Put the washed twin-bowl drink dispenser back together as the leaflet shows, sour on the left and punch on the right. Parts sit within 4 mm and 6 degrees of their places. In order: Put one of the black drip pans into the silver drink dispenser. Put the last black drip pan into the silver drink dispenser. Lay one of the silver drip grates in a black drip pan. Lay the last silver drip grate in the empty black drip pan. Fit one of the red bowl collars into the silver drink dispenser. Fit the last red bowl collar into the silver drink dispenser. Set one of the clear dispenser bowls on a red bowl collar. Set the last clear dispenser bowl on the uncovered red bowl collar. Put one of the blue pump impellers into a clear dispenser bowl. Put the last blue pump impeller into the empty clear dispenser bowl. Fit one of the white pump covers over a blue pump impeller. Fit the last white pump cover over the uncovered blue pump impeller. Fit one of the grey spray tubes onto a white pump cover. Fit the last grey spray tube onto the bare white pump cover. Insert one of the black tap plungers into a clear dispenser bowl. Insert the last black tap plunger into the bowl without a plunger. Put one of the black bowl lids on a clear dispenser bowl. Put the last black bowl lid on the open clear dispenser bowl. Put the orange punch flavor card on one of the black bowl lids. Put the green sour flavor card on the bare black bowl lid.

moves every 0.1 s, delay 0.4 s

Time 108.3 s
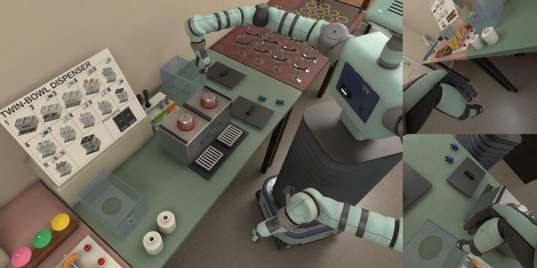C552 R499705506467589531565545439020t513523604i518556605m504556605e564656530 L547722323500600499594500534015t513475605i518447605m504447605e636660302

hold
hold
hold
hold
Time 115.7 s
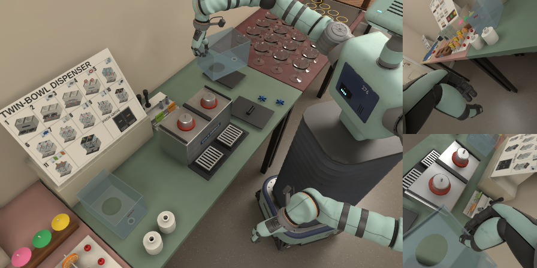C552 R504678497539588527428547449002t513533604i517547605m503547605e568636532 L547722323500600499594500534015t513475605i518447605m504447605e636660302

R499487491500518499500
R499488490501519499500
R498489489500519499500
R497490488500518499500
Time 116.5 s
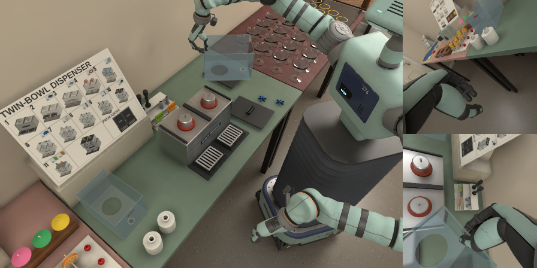C552 R503669489547588502412547497002t513532604i517547605m503547605e567630526 L547722323500600499594500534015t513475605i518447605m504447605e636660302

R496502484500518500500
R496502484500518500500
R496503484500517499500
R496503484499516499500m501493496
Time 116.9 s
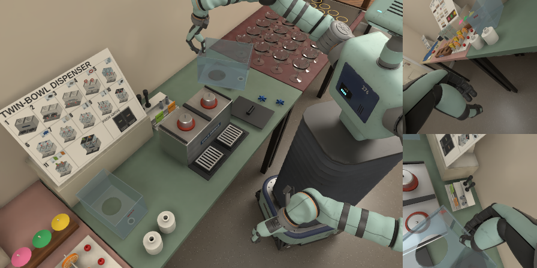C552 R500667482546588488415547523002t513532604i517547605m503547605e564627521 L547722323500600499594500534015t513475605i518447605m504447605e636660302

R497501486499512499500
R498500490499507499500
R500499495499503500500
R502498500499501500500
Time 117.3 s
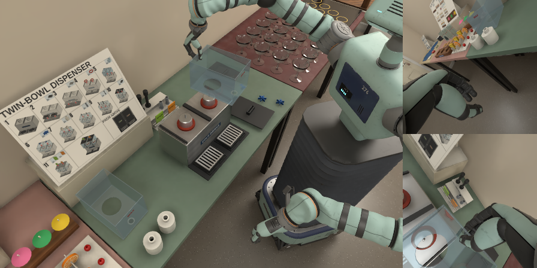C552 R497669475541588477424547545002t513532604i517547605m503547605e562626514 L547722323500600499594500534015t513475605i518447605m504447605e636660302

hold
hold
hold
hold
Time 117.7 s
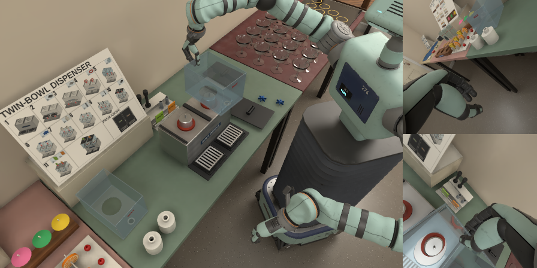C552 R495671470537588472430547555002t513532604i517547605m504547604e560626510 L547722323500600500594500534015t513475605i518447605m504447605e636660301

R501500500499498499500
R501504500500497499500
R502511501500497499500
R502517501
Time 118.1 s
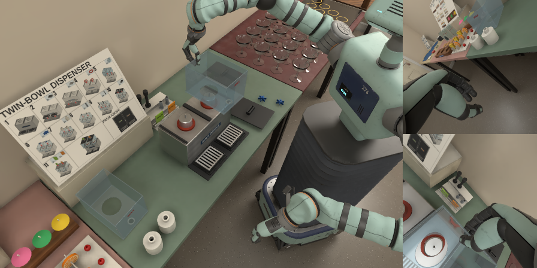C552 R496671470537589472430547555002t513532604i517546605m504547604e560626510 L547722323500600499594500534015t513475605i518447605m504447605e636660301

R502520501499499500500
R502521501
R502517501
R502511501i499488495m500494498
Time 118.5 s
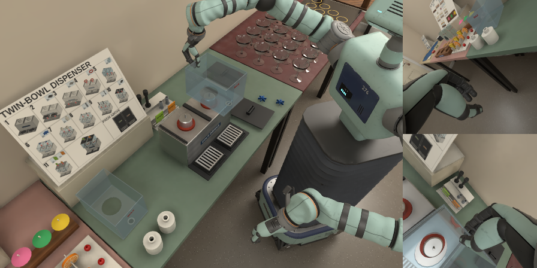C552 R496674470538589474429546552002t513532604i517546605m504547604e560627510 L547722323500600500594500534015t513475605i518447605m504447605e636660301

R501504501
hold
R502497500
hold
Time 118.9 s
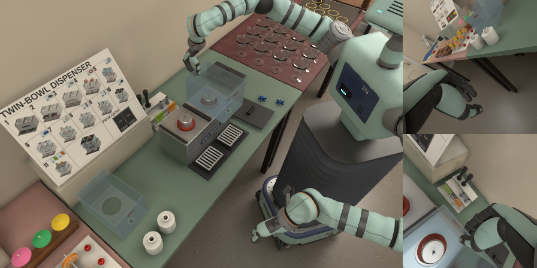C552 R496684470538589474428546552002t513532604i517547605m504547604e559631512 L547722323500600499594500534015t513475605i518447605m504447605e636660301

hold
R502497501500498499500
R502497501500497499500
hold
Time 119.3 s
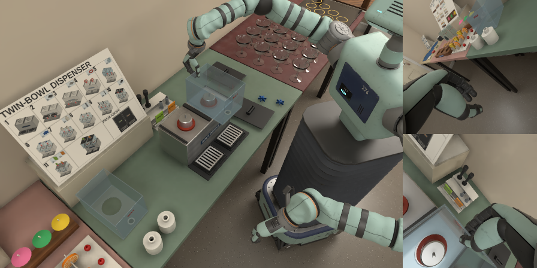C552 R496685470538589474428546552002t513532604i516546605m504546605e559632512 L547722323500600499594500534015t513475605i518447605m504447605e636660301

R502497501499499500500
hold
hold
hold
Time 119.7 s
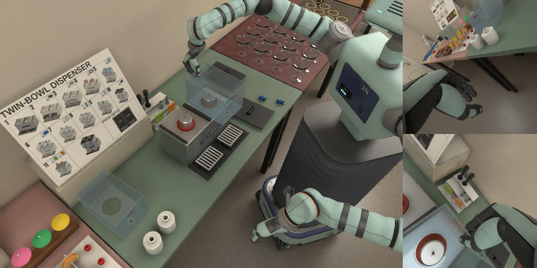C552 R496685470538589475427546550002t513532604i516546605m504546605e559632512 L547722323500600499594500534015t513475605i518447605m504447605e636660301

hold
R501497500499499499500
R501497500499498499500
R501498500499497499500
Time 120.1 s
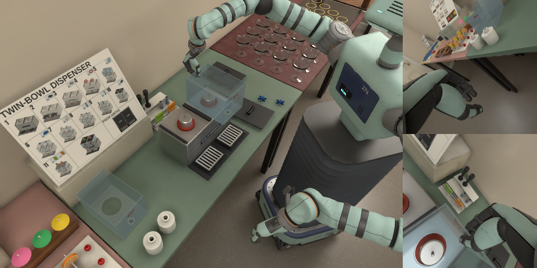C552 R496685470538589476426545550002t513532604i516546605m504546605e559632513 L547722323500600499594500534015t513475605i518447605m504447605e636660301

hold
R502497501499499499500
R502497501
hold
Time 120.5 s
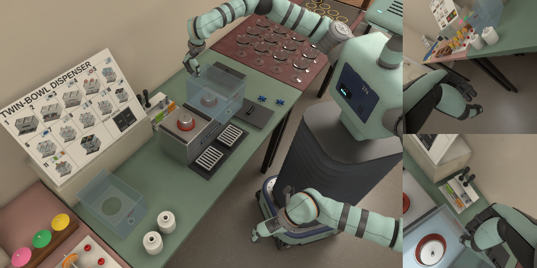C552 R496685470538589476425545549002t513532604i516546605m504546605e559632512 L547722323500600500594500534015t513475605i518447605m504447605e636660301

hold
hold
hold
hold
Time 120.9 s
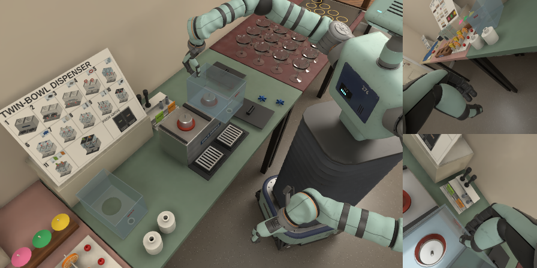C552 R496685470539589477424545547002t513532604i516546605m504546605e559633513 L547722323500600500594500534015t513475605i518447605m504447605e636660301

hold
R502498501
hold
R502499501
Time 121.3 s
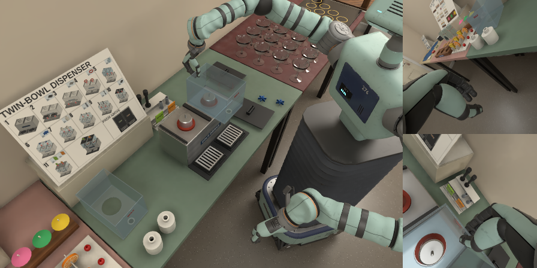C552 R496685470539589477424545547002t513532604i516546605m504546605e559633513 L547722323500600500594500534015t513475605i518447605m504447605e636660301

R502500501
R502501501500501499500
R502502501
R502502501
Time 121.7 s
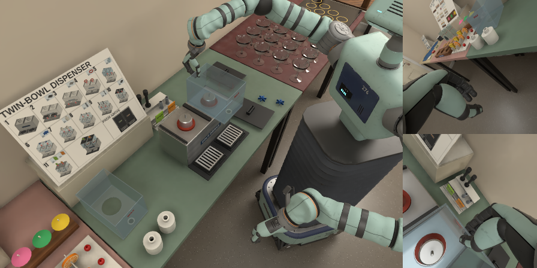C552 R496685470539589477424545547002t513532604i516546605m504546605e559633513 L547722323500600500594500534015t513475605i518447605m504447605e636660301

R502501501
R501500501
hold
R502498500
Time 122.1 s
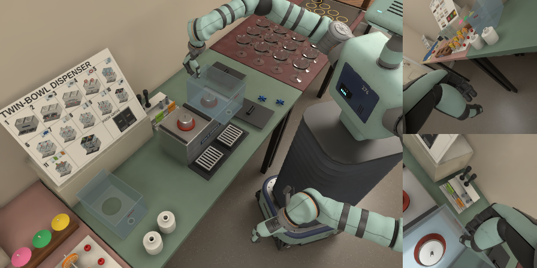C552 R496687470539589477425545548002t513532604i516546605m504546605e559633513 L547722323500600499594500534015t513475605i518447605m504447605e636660301

hold
hold
R501499501500500500500t500506498i500494498m500498499
Rt500499500i500501500m500500501
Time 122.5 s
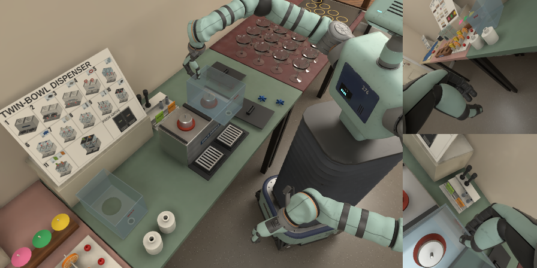C552 R496688470539589477425545548002t513532604i516546605m504546605e559634513 L547722323500600500594500534015t513475605i518447605m504447605e636660301

Rm500501500
Rt500499500i500502500m500502500
Rt500499500i500502500m500503500
Rt500498500i500503500m500504500
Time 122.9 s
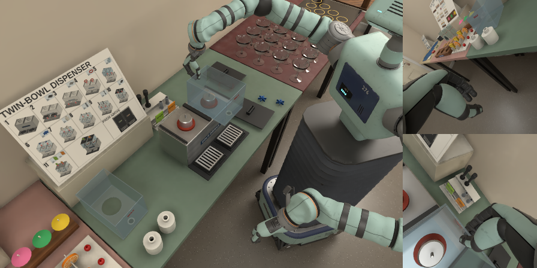C552 R496688470539590478424545548002t512532604i516546605m504546605e559634513 L547722323500600500594500534015t513475605i518447605m504447605e636660302

Rt500493500i500507500m500507500
Ri501506500
Rt500496500
Rm500502500
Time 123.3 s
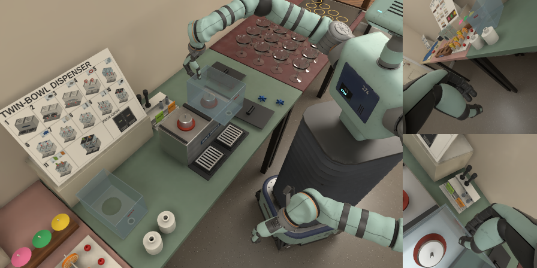C552 R496688470539589477425545548007t512529604i516549605m504548605e559634513 L547722323500600500594500534015t513475605i518447605m504447605e636660302

hold
hold
hold
hold
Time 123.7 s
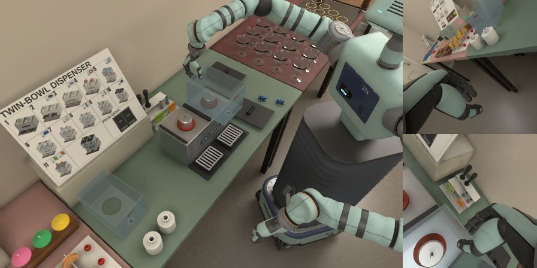C552 R496688470539589477425545548019t512523604i517555605m503555605e559634513 L547722323500600500594500534015t513475605i518447605m504447605e636660302

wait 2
R502495500
R502488500
R501482501
R501479501
R502479502500499501500
R504480506501499502500
R508482511502498504500
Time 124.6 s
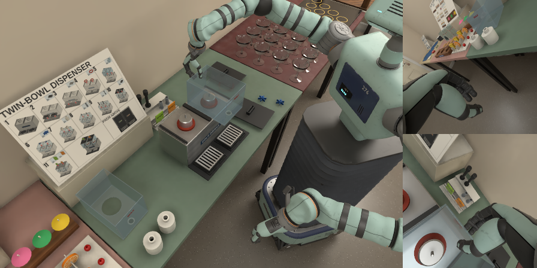C552 R496686470539589477425545548020t512523604i517556605m503555605e559633513 L547722323500600500594500534015t513475605i518447605m504447605e636660302

R512485517503497505500
R518489523504496507500
R523495528505495510500e523493535
R527502531505494511500
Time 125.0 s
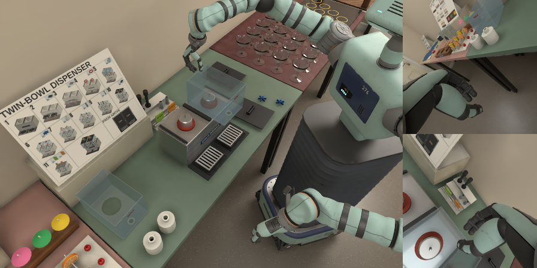C552 R496678471538590478424544547020t512523604i517556605m503555605e560629513 L547722323500600500594500534015t513475605i518447605m504447605e636660302

R529507532506494512500
R526512528506494512500
R521516521504495510500
R516521515503496508500
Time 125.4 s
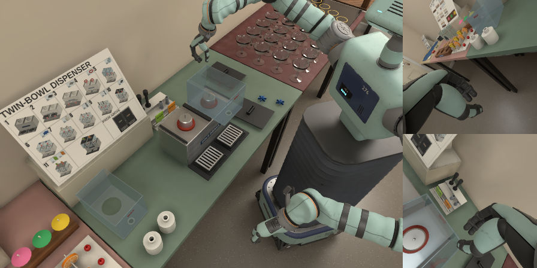C552 R503674481528595486416531545020t512523604i517556605m503555605e568626526 L547722323500600500594500534015t513475605i518447605m504447605e636660302

R511526510503496507500
R508525505503497506500
R505520501502497505500
R503513500
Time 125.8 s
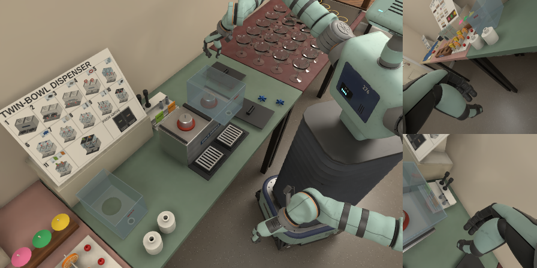C552 R514679493510599495409512539020t512523604i517556605m503556605e581628542 L547722323500600499594500534015t513475605i518447605m504447605e636660302

R502505500
hold
hold
R501498500500500501500
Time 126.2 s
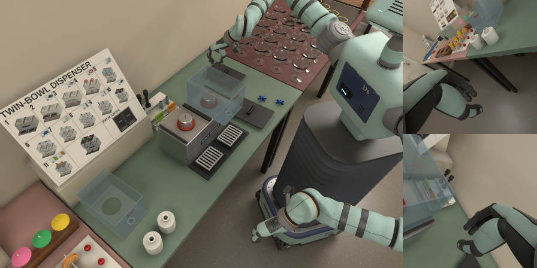C552 R516690496501600499406501534020t512523604i517556605m503556605e585632546 L547722323500600500594500534015t513475605i518447605m504447605e636660302

hold
B501503495
B503509486
B505516476
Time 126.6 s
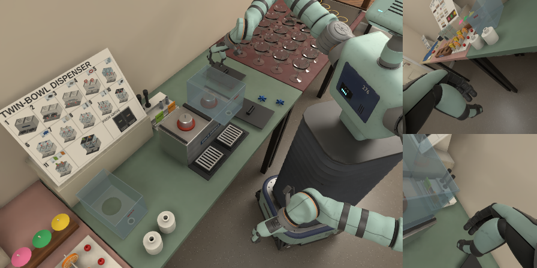C552 R517692496500600500406500534020t512523604i517556605m503556605e585632546 L547722323500600499594500534015t513475605i518447605m504447605e636660302

R501498497 B508522467
B510528458
B512533450
B514537443
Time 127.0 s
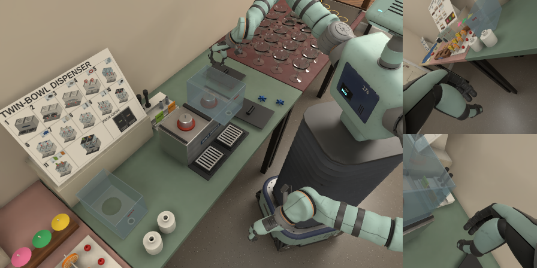C552 R518692498500600499407500537020t512523604i517556605m503556605e587632546 L544721324500600499595500532015t513475605i518447605m504447605e633660300

B516541436
B517545430
B518547427
B520549424
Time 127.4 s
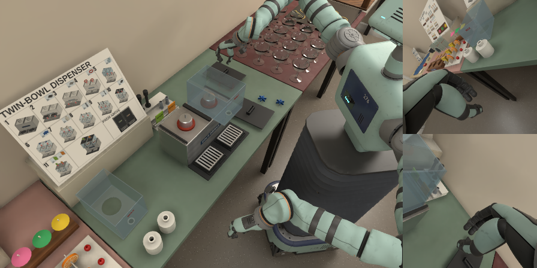C552 R527692502499600500413500549020t512523604i517556605m503556605e600632541 L528722327500600499598500518015t513475605i518447605m504447605e615660292

B520550422
B520550421
B520550422
B520549424
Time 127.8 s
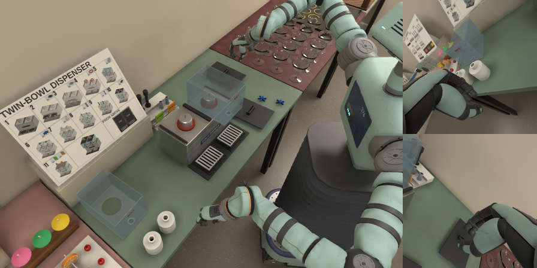C552 R541692508499600500426500567020t512523604i517556605m503556605e620632530 L504722336500600499600500496015t513475605i518447605m504447605e583660283

B518547428
B517544432
B516540438
B514536444
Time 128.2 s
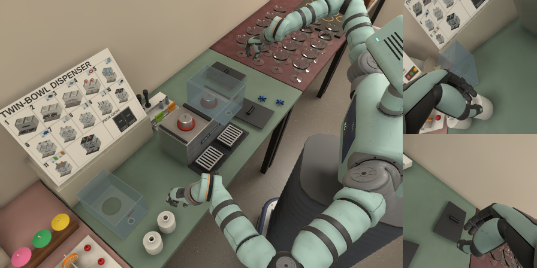C552 R558692510499600500444500583020t512523604i517556605m503556605e640632513 L481722352500600499596500472015t513475605i518447605m504447605e544660282

B511531452
B509526460
B507520469
B505514478
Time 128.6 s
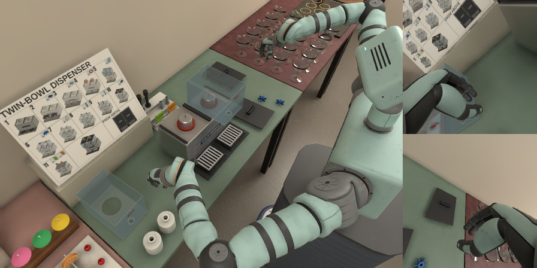C552 R572692508499600500462500592020t512523604i517556605m503556605e654632494 L464722369500600500589500453015t513475605i518447605m504447605e511660289

B503508488
hold
hold
hold
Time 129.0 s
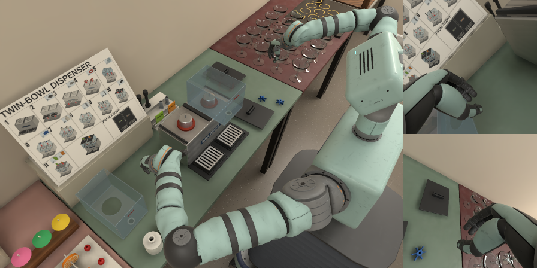C552 R580692506500600500473500596020t512523604i517556605m503556605e660632481 L457722381500600500583500444015t513475605i518447605m504447605e492660296

hold
hold
hold
L498493496500497499500t500502500i500498500m499498500
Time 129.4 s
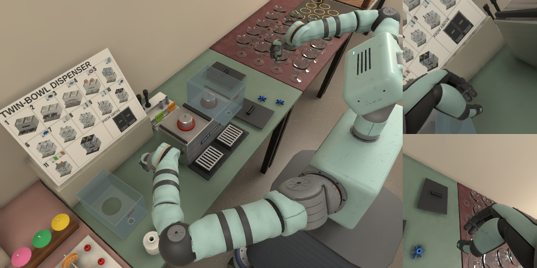C552 R581692506499600500474500597020t512523604i517556605m503556605e661632479 L456722382500600500582500442015t513475605i518447605m504447605e489660297

L496486492499493499500
L493481489498488498500i500498500
L490479487498485497500m500499500
L488480485498484496500
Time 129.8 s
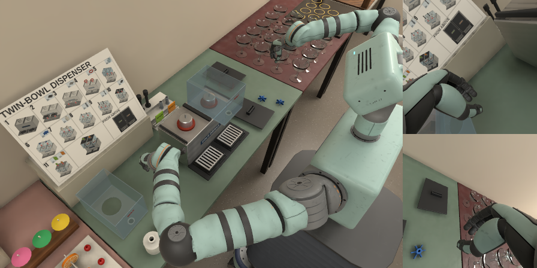C552 R581692506499600500474500597020t512523604i517556605m503556605e661632479 L456722382500600499582500443016t513475605i518447605m504446605e489660297

L486483485498483496500
L485486485499482496500
L485488485499482496500
L485490485499482496500
